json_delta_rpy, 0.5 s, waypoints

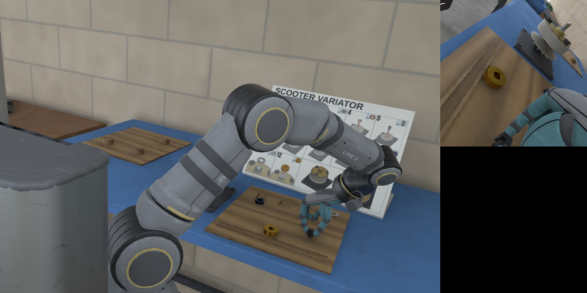R 430 -186 25, 0 0 -100, 23 97 0, 4, tips 13 28 104, 14 51 105, 5 37 59. Base. Camera -340 -296 456, 86 40 -32, 45 -89 9

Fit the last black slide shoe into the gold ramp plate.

{"arm": {"position": {"x": 8.0, "y": 43.9, "z": 47.6}, "rotation": {"roll": 0.4, "pitch": 0.1, "yaw": -13.7}, "grip": 0.00, "thumb": {"thumb_x": 1.5, "thumb_y": 11.9, "thumb_z": -3.6}, "index": {"index_x": 1.5, "index_y": -12.3, "index_z": -5.2}, "middle": {"middle_x": 0.0, "middle_y": 0.2, "middle_z": -4.6}}, "base": {"forward": 0.0, "left": -0.2, "turn_left": 0.0}}
